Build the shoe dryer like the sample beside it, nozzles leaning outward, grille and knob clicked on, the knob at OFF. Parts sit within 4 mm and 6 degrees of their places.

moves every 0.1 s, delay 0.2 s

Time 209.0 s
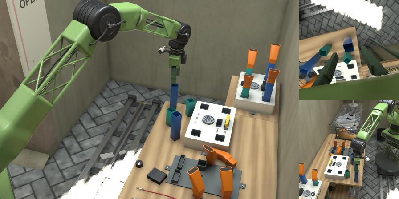C536 R529722595500600500528500596067e454615519

R500513500500499501491
R499526500
R500537500500499500500
R499536500
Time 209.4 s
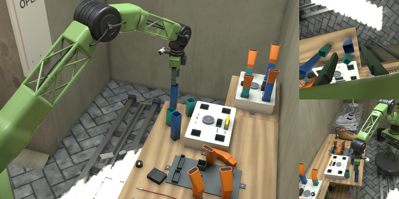C536 R529726595500600500527500596065e454616519

R500530501500499500500
R500521501
R500509500
hold
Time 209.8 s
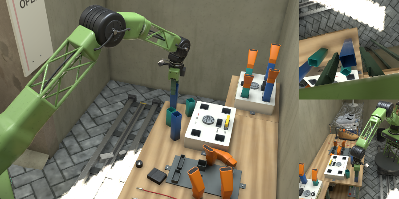C536 R529740595500600500526500597058e457622522

hold
hold
R500500500500500500464
hold
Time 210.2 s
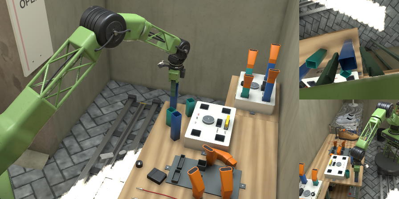C536 R529742595500600500526500597058e458623523

hold
hold
hold
hold
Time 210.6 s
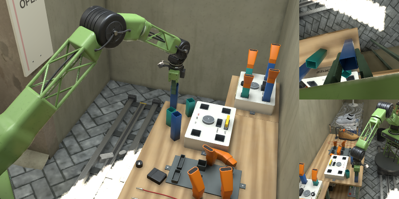C536 R529742595500600500526500597034e458623523

hold
hold
R500491500
R500477500
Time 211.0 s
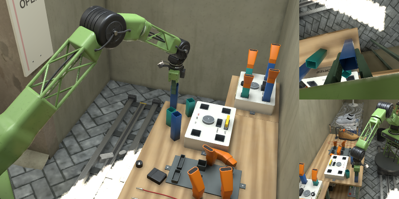C536 R529742595500600500526500597033e458623523

R501459499
R504446498
R514445493
R530453487500501500500
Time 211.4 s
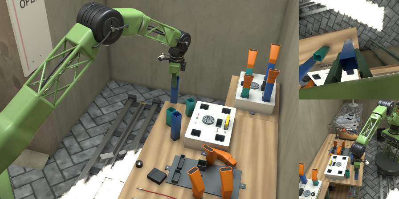C536 R529729595500600500526500597033e456619521

R544470481
R553488477500501500500
R558501474500502500500
R559507474
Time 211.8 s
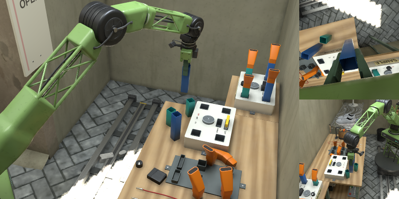C536 R544711588500600500527500596033e459616515

R558508474500501500500
R558508474500501499500
R557508475500502499500
R552510477
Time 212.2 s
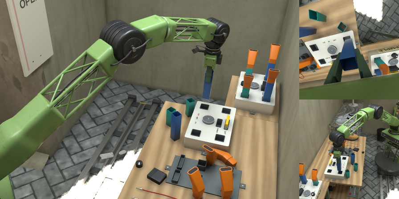C536 R569714577499600500529500596033e475630510

R539513483
R521515491
R507512498
R502507499
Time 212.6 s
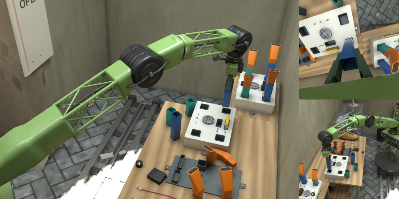C536 R589718568500600500531500595033e490651506

R501503499
R500501500500501500500
hold
hold
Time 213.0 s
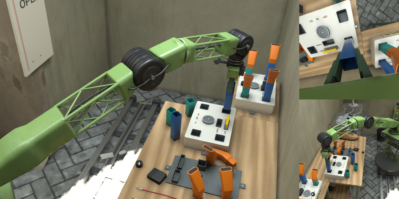C536 R590721568500600500531500595033e492654506

hold
R499507500500499500500
R499514500500498500500
R500516500
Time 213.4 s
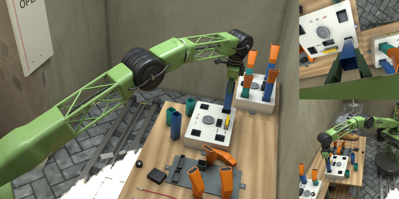C536 R590722568500600500531500595033e492655506

R500514500
R500515500
R500517500
R500517500
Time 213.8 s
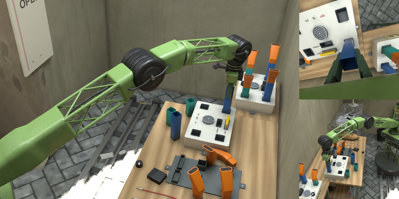C536 R589729568500600500530500595033e492655507

R500513500
R500507500
hold
hold
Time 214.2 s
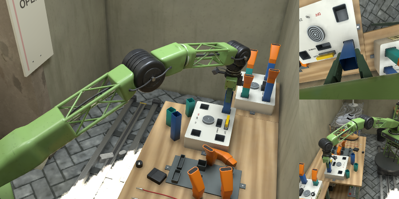C536 R589734568500600500530500595033e492656507

R500503500500500500525
hold
hold
hold
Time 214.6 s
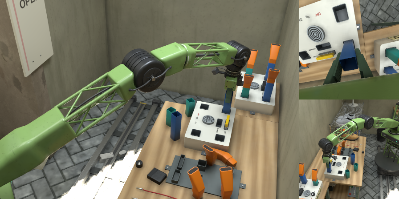C536 R589735568500600500530500595039e492656507

hold
hold
R500492500
R500479500
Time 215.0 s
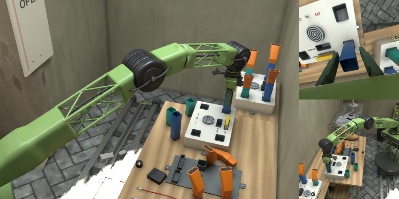C536 R589735568500600500530500595058e492656507

R498464500
R495453500500501500500
R487461499500503500500
R476485498500504500500
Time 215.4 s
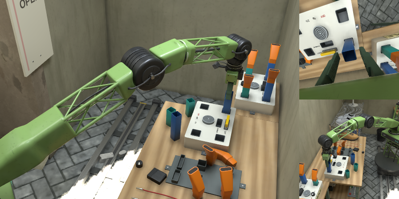C536 R589724568500600500530500595058e492654506

R469503497500505500500
R465508497500506500500
R459511497500508501500
R452514496500509501500
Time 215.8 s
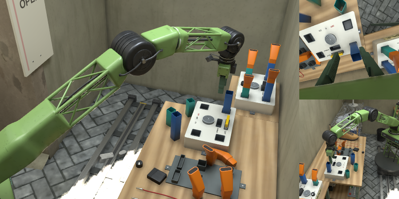C536 R578718567500600500536500593058e484638504

R447515495500509500500
R444516495500510500500
R443517495500510500500
R444517495500510501500
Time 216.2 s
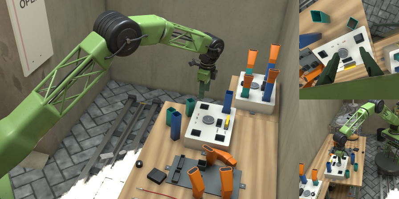C536 R557725565500600500548499587058e472619503

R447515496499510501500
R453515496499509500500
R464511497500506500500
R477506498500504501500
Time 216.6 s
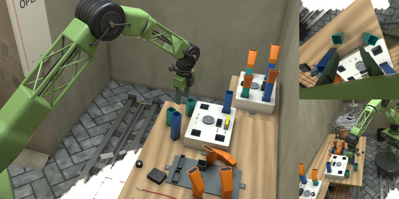C536 R533732563500600500561500579058e459606502

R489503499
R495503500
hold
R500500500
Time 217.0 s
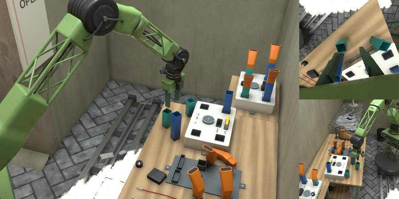C536 R524735562500600500565500576058e454602503

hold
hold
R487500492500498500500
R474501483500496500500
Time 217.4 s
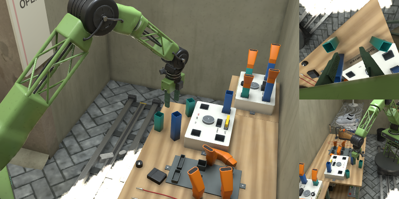C536 R524735562500600500565500576058e454602503

R467505478500494500500
R470516479500494500500
R481531487
R493541495
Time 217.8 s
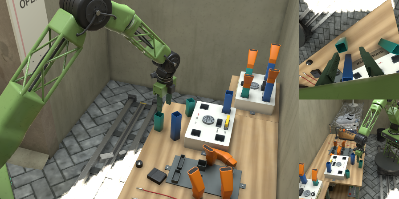C536 R513737555500600500560500580058e449596500

R500539500
R500525500
R500511499
hold
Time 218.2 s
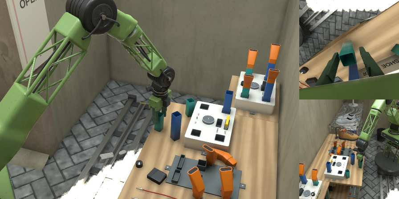C536 R510752553500600500559500581058e452601503

hold
hold
R500500500500500500464
hold
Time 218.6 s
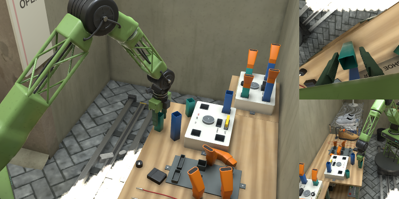C536 R510754553500600500559500581058e453602504

hold
hold
hold
hold
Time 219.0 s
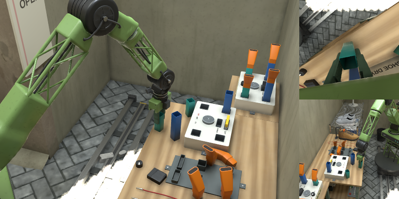C536 R510754553500600500559500581034e453602504

R501498501
R505489503
R511478506
R524468512
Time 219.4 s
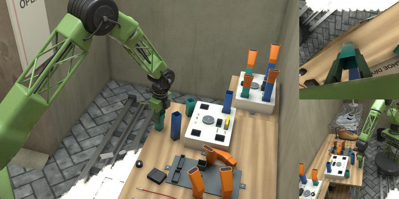C536 R510753553500600500559500581033e453602504

R537464517500499500500
R544465512500497500500
R546467503500494500500
R547471488500491500500
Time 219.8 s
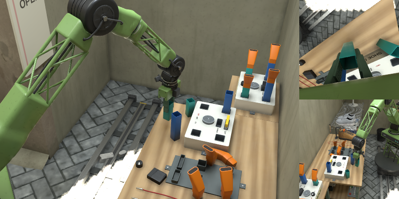C536 R522739558500600500558500582033e454601502

R545478475500488500500
R540486462501486499500
R533495454501486499500
R520506453500489500500
